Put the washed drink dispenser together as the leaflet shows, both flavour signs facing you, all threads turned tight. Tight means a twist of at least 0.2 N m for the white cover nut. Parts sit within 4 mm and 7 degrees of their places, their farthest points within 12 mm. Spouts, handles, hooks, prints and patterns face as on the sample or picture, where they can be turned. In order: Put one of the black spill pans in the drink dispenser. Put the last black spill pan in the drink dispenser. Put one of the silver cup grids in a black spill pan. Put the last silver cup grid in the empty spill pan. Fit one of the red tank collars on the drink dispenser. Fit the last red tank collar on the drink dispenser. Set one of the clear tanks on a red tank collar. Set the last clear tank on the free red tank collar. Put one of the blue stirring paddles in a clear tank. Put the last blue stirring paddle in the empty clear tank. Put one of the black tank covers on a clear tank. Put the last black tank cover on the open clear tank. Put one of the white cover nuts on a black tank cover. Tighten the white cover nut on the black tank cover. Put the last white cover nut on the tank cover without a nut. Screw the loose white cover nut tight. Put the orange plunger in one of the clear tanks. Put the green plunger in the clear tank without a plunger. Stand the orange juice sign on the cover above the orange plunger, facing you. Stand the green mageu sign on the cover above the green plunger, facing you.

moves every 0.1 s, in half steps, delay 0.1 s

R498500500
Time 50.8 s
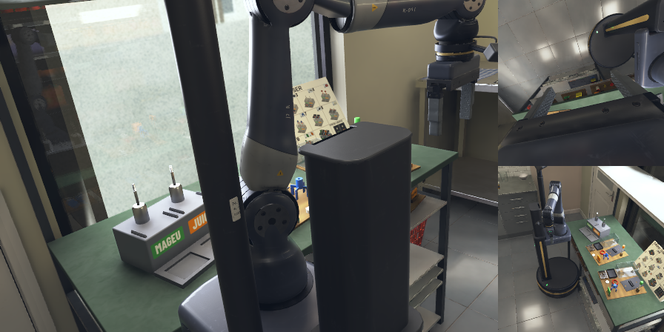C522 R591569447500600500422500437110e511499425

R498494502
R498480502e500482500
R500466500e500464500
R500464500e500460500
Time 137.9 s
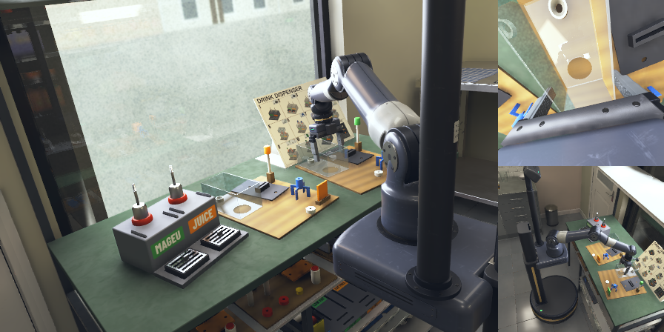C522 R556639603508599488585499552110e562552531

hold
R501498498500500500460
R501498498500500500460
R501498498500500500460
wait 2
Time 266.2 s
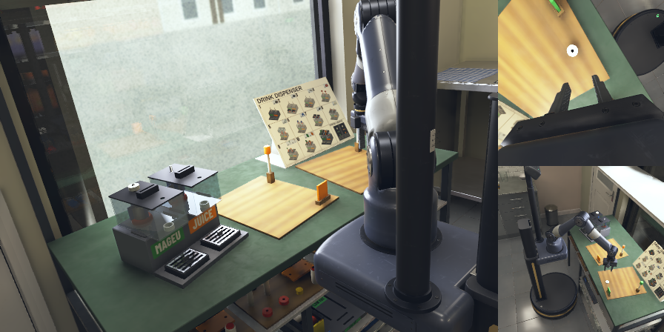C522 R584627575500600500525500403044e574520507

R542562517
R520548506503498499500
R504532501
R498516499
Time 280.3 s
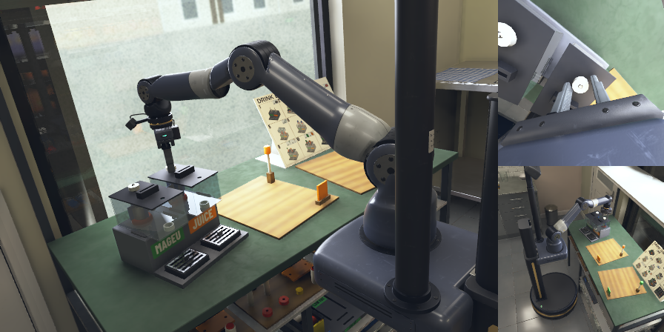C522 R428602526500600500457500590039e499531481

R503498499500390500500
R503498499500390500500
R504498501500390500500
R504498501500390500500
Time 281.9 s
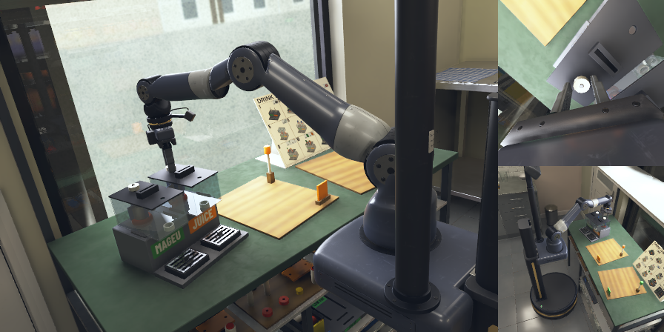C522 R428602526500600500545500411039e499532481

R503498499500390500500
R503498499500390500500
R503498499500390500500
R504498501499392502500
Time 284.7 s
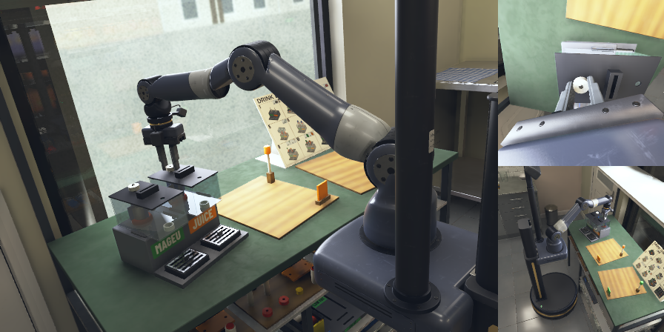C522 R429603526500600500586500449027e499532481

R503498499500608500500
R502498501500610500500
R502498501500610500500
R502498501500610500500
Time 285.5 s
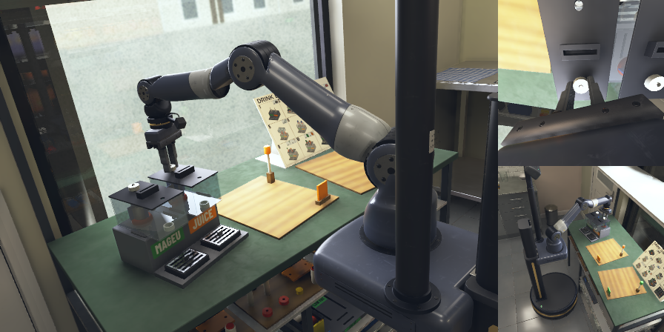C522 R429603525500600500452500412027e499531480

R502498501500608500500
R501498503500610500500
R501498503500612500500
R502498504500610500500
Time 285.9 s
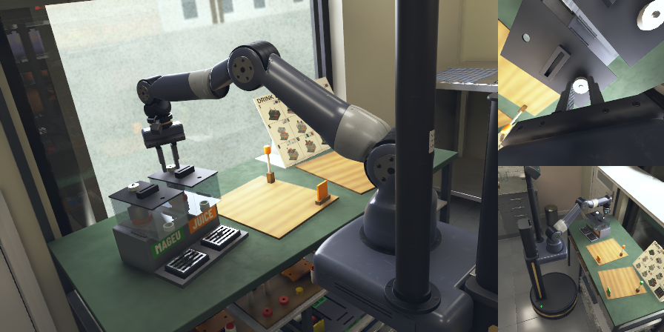C522 R429603525500600500401500485027e499532481

R502498504502608501500
R503498502502610501500
R503498502500610500500
R503498502500610500500
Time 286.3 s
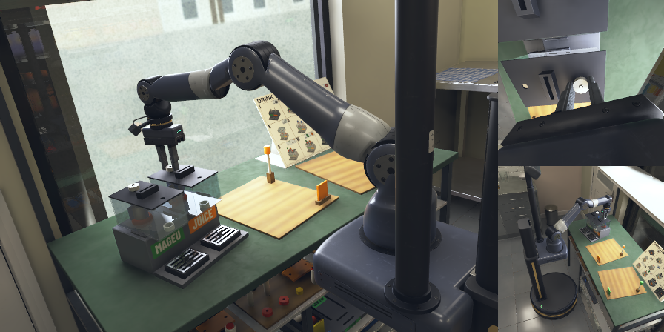C522 R428603525500600500421500562027e499532481

R503498502500608500500
R503498502501604498500
R503498502501590498500
R503498502501566498500
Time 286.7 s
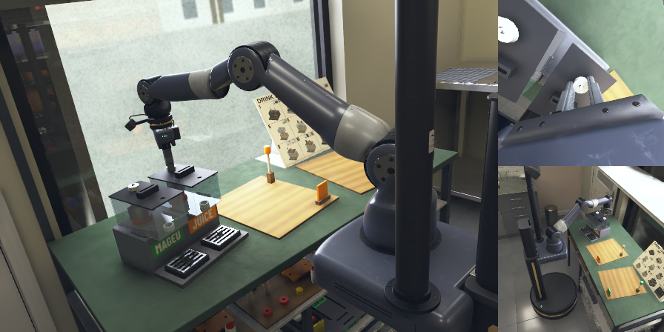C522 R428603525500600500484500599027e499532481

R503498502500532500500
hold
hold
R504498501500498500512
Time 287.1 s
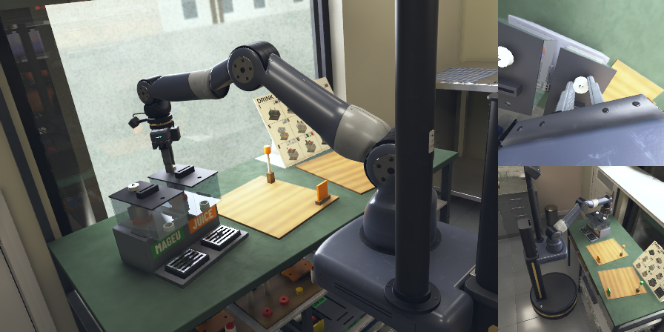C522 R428603525500600500498500600027e499532481

hold
hold
hold
R503498499500494500500
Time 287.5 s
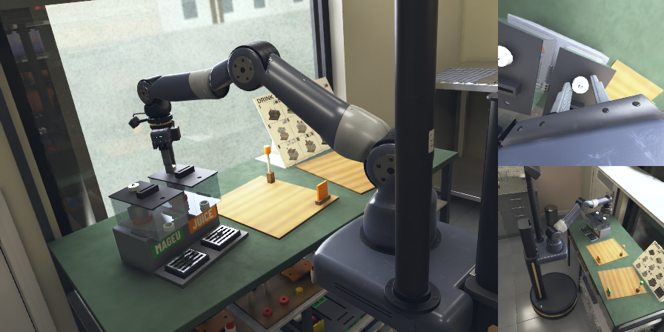C522 R428603526500600500498500600039e499532481

R503498499500468500500
R503498499500436500500
R503498499500412500500
R503498499500398500500
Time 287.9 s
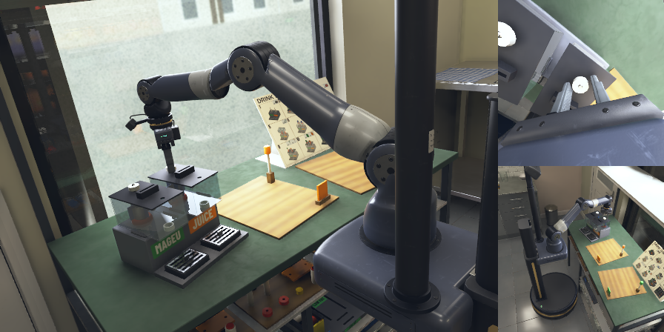C522 R428603526500600500457500590039e499532481

R503498499500392500500
R503498499499390502500
R503498499499390502500
R504498501500390500500
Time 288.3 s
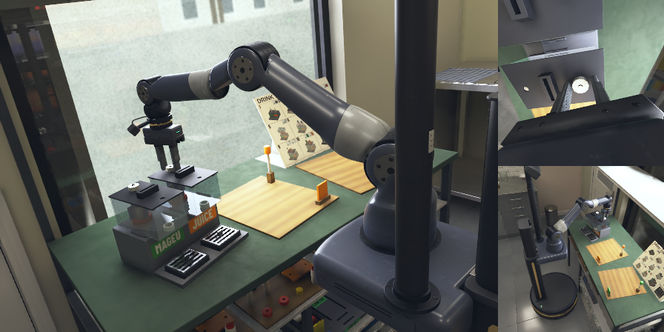C522 R428603526500600500408500540039e499532481

R503498499500392500500
R503498499500392500500
R503498499500390500500
R503498499500388500500
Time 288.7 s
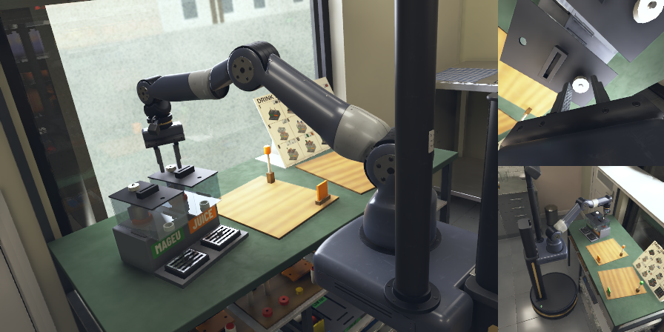C522 R428603526500600500413500451039e499532481

R503498499500392500500
R503498499500390500500
R503498499499390502500
R503498499499390502500
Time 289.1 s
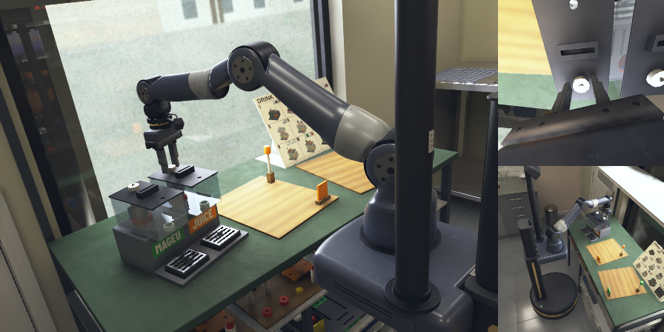C522 R428603525500600500476500403039e499532481

R504498501500392500500
R503498499500390500500
R503498499500390500500
R503498499500392500500
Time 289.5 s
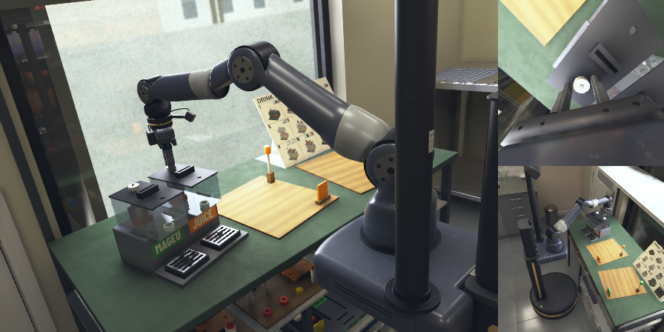C522 R428603526500600500545500411039e499532481

R503498499500390500500
R503498499500390500500
R503498499500390500500
R503498499499390502500
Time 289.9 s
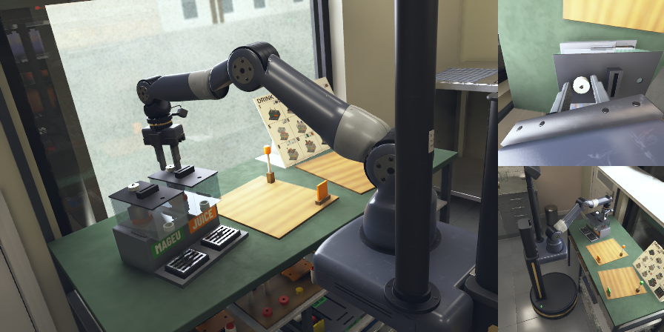C522 R428603526501600500598499482039e498532481

R503498499499390502500
R504498501502392501500
R503498499502402501500
R503496499500420500500
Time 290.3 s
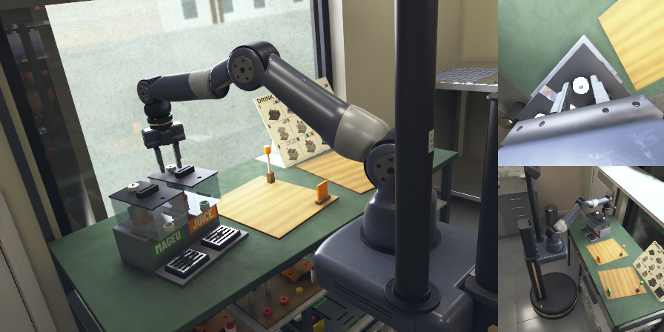C522 R429603526500600500587500550039e499532481

R503498499500454500500
hold
R503498499500498500500
R503498499500500500492
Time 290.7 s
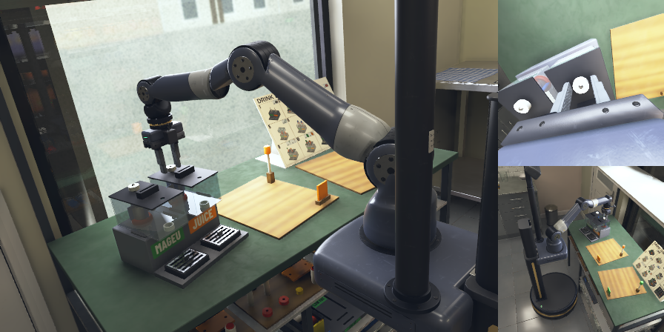C522 R428603525500600500569500572039e499532480

hold
R503498499500500500492
R503496499499500502492
R504496501499500502492
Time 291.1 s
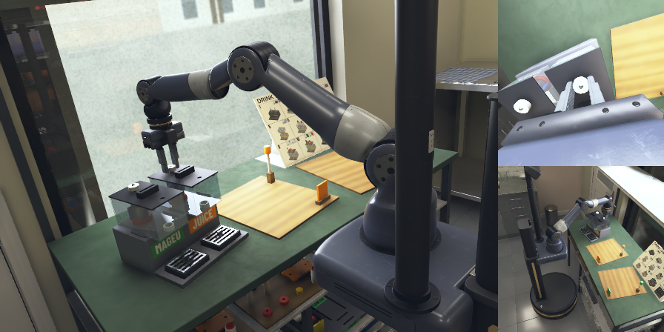C522 R428603525500600500569500573027e498532481

hold
R504496501500506500492
R503498499500532500500
R503498499500564500500
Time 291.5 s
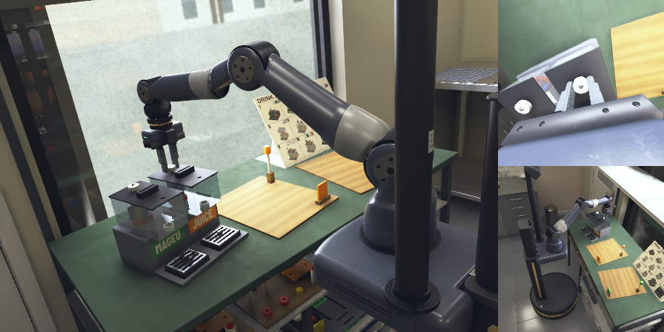C522 R428603525500600500572500569027e499532481

R503498499500590500500
R503498499500604500500
R503498499500606500500
R503498499500608500500
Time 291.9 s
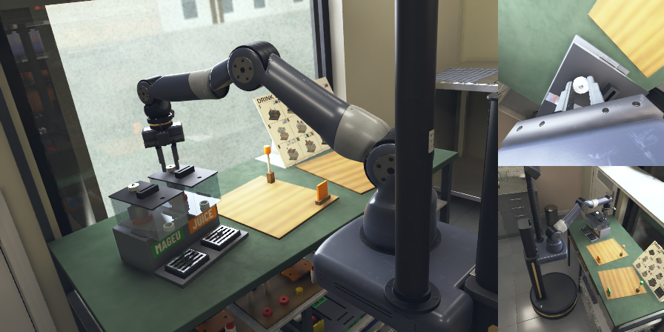C522 R428603525500600500600500498027e499532481

R503498499500608500500
R503498499500610500500
R502498501500610500500
R502498501500610500500
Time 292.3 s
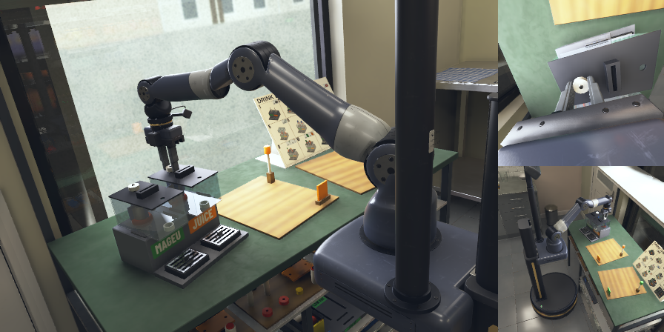C522 R429603525500600500568500426027e499532481

R502498501500610500500
R502498501500610500500
R502498501500612500500
R502498501500610500500
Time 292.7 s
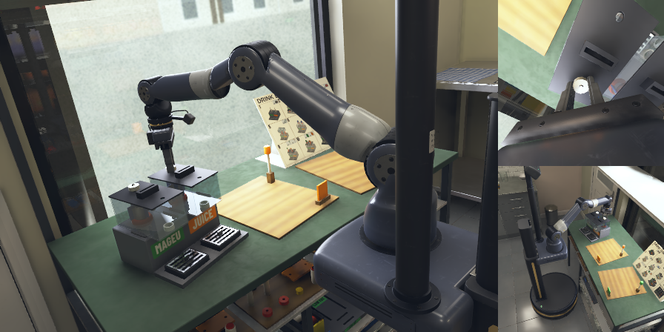C522 R429603525500600500491500400027e499531481

R502498501500608500500
R502498501500610500500
R502498501500610500500
R502498501500608500500
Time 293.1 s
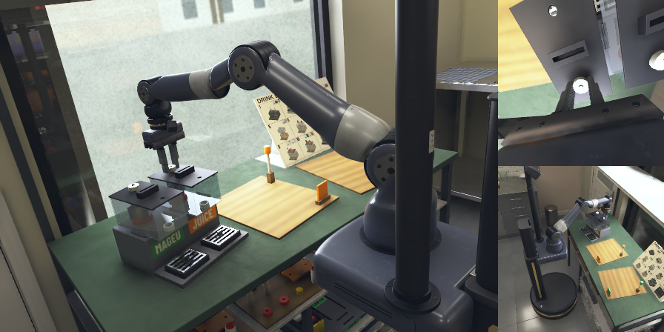C522 R429603525500600500422500438027e499532480

R502498501500608500500
R502498501500610500500
R503498502500612500500
R503498502500610500500
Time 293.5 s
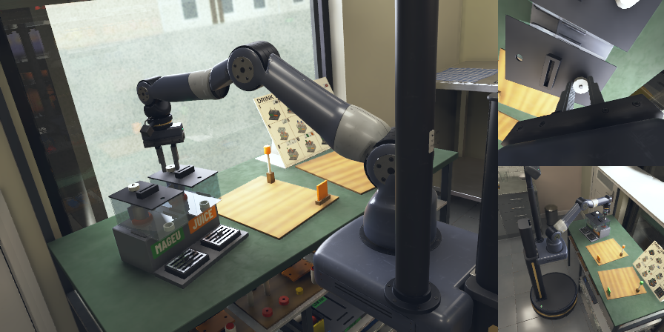C522 R428603525500600500401500515027e498532481

R503498502500608500500
R503498502502608501500
R503498502502610501500
R503498502502608501500
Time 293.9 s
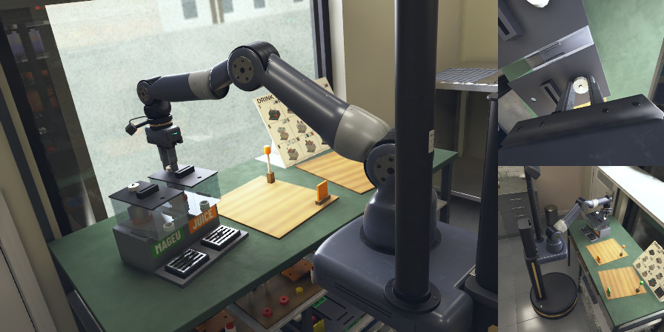C522 R428603525500600500435500576027e499532481

R503498502502598501500
R503498502500580500500
R503498502500548500500
hold
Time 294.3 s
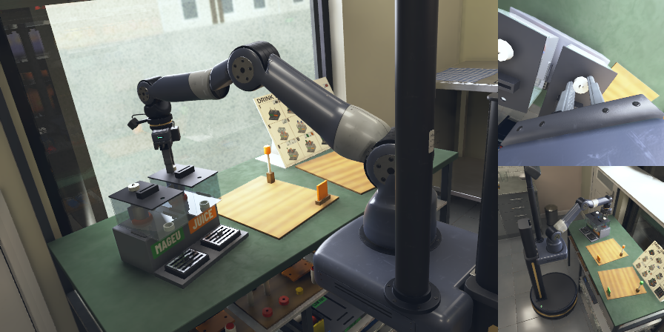C522 R428603525500600500494500600027e499532481

hold
R504498501500500500500
hold
R504498501500500500512
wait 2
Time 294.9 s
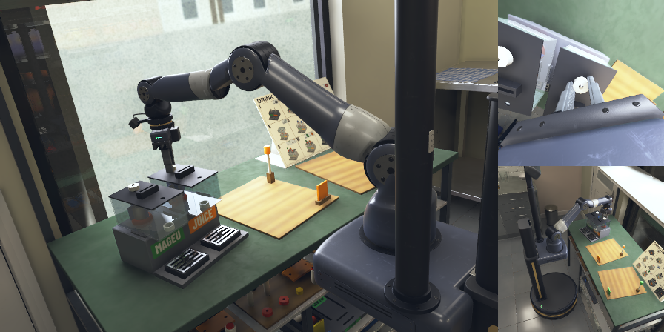C522 R428603526500600499498501600035e499532481

hold
R503498499502494501500
R503498499502470501500
R503498499500442500500
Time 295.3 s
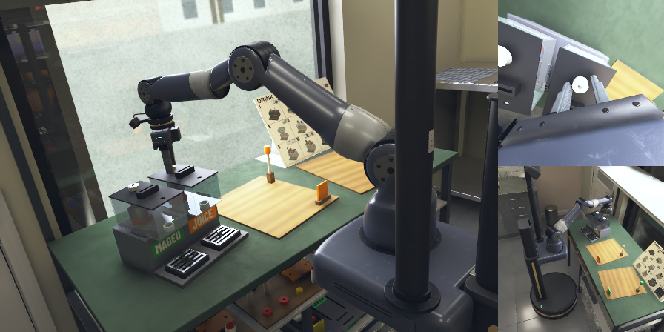C522 R429603526500600500494500600039e499531481

R503498499500420500500
R503498499500406500500
R503496499500402500500
R503498499500400500500
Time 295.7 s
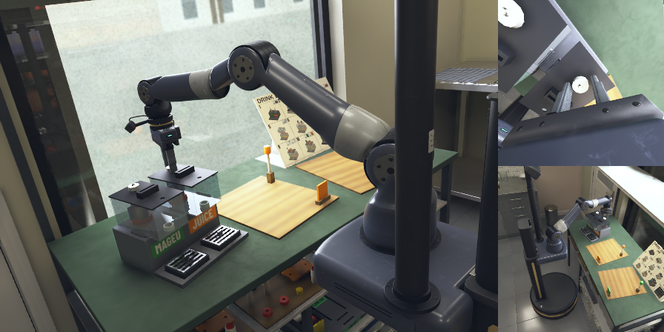C522 R429603526500600500445500583039e499532481

R503498499500400500500
R503498499500400500500
R503498499500400500500
R503498499500400500500
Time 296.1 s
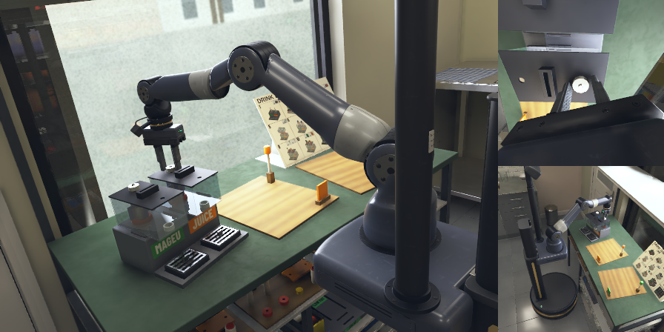C522 R428603526500600500403500524039e499532481

R503498499500400500500
R503498499500400500500
R503498499500402500500
R503498499500402500500
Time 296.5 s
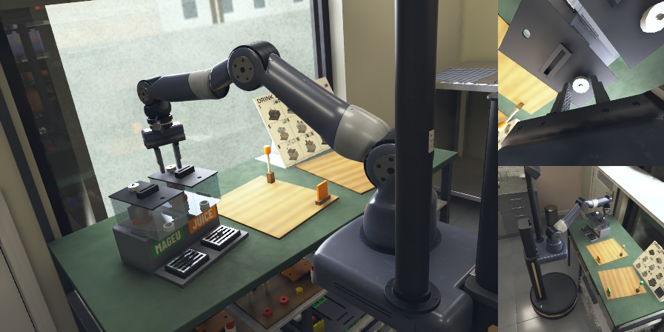C522 R428603526500600500413500451039e499532481

R503498499500402500500
R503498499500402500500
R503498499500410500500
R503498499500426500500
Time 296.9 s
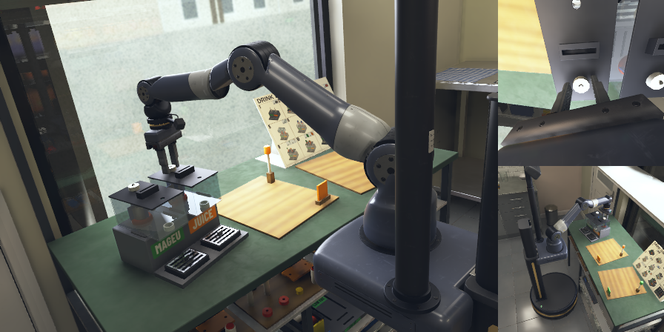C522 R428603525500600500476500403039e499532480

R504498501500458500500
R504498501500486500500
hold
R503498499500500500492
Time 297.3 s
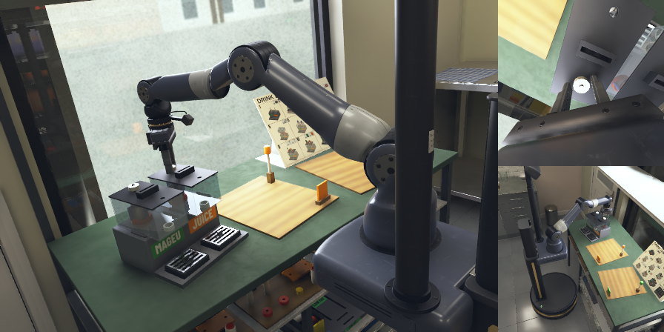C522 R429603526500600500503500400039e499532481

hold
R503498499500500500492
R503498499500500500492
R502498501500500500492
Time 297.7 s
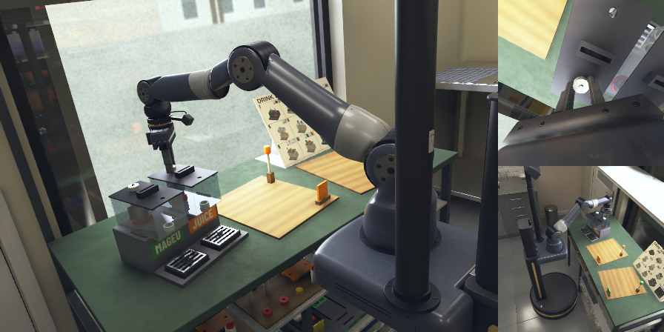C522 R429603525500600500503500400027e499532481

hold
R502498501499506502492
R502498501499532502500
R502498501500562500500
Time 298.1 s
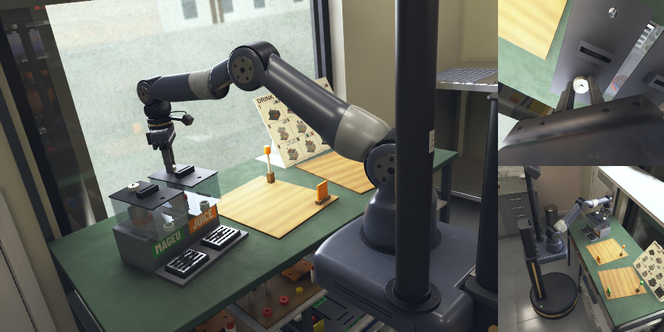C522 R429603525500600500498500400027e499532481

R502498501500586500500
R502498501500600500500
R502498501500604500500
R502498501502606501500
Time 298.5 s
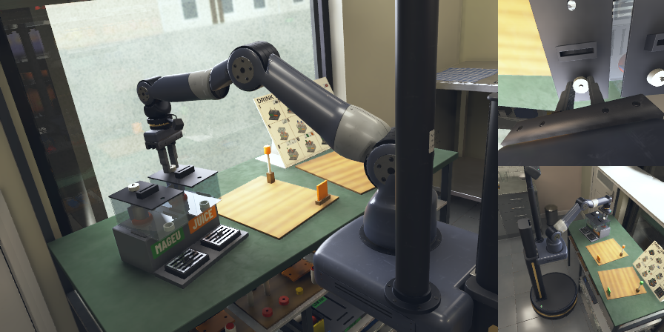C522 R429603525500600500439500421027e498532481

R502498501502608501500
R503498502502608501500
R503498502502608501500
R503498502500606500500
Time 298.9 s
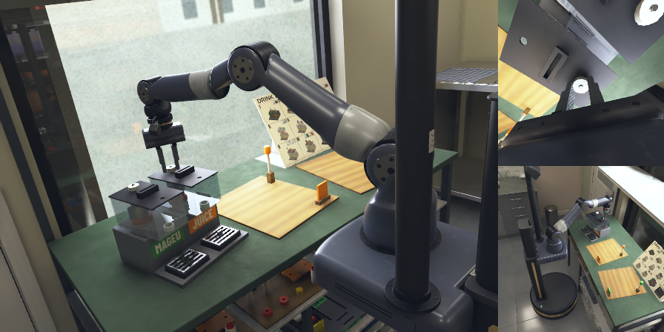C522 R428603525500600500401500489027e499532481

R503498502501606498500
R503498502501604498500
R503498502501594498500
R503498502501578498500
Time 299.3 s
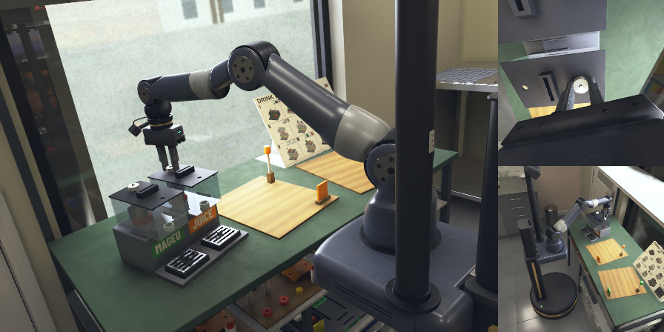C522 R428603525500600500421500561027e499532481

R503498502501548498500
hold
hold
hold
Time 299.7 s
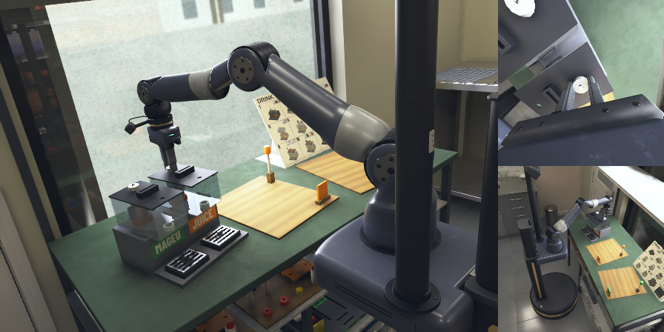C522 R428603525500600500440500580027e498532481

R502498501502502501512
hold
R504498501500502500500
hold
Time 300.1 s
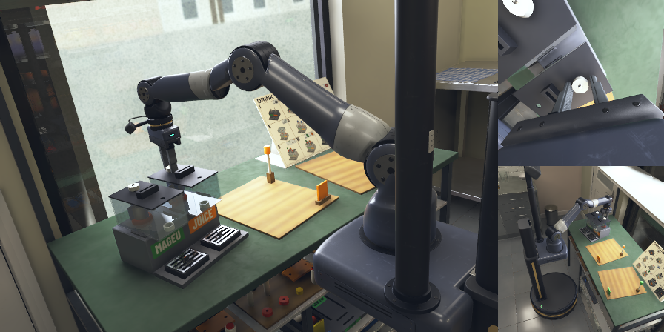C522 R428603526500600500440500580039e499532481

R503490499
R503472499
R512456508500498500500
R527446521500494500500
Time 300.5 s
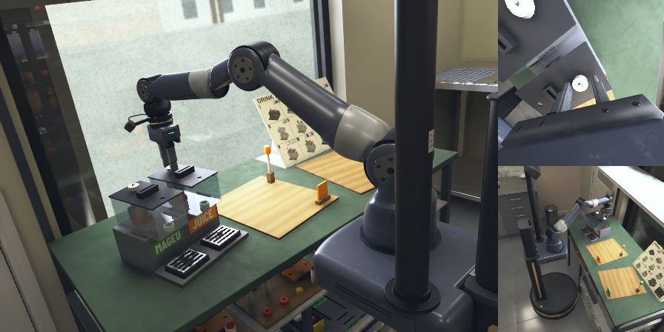C522 R428601526500600500441500581039e499532481

R547450542500490500500
R564466559500486500500
R575484568500484500500
R578492573500482500500
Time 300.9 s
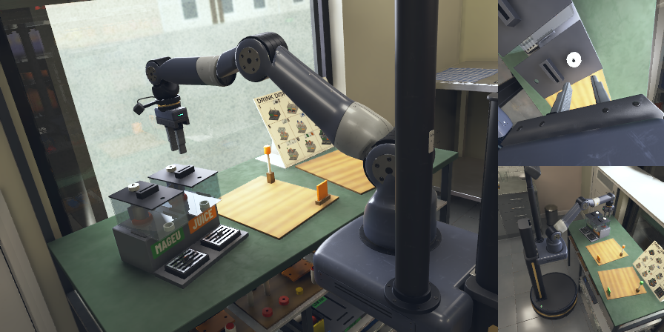C522 R439591536500600500434500575039e507526485

R578500573500482500500
R577504572500482500500
R578506570500482500500
R578506570500482500500
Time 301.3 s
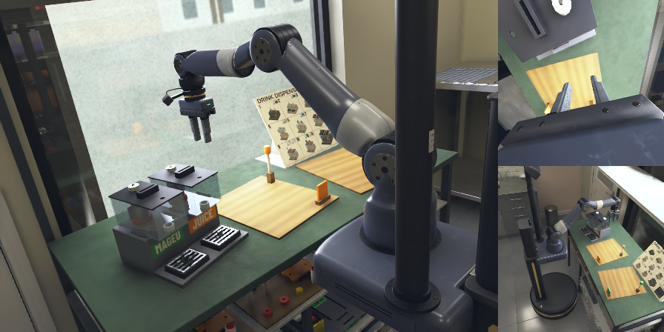C522 R456592552500600500424500565039e515525492

R578506570500482500500
R578506573502482501500
R578506573502482501500
R576508569501482498500
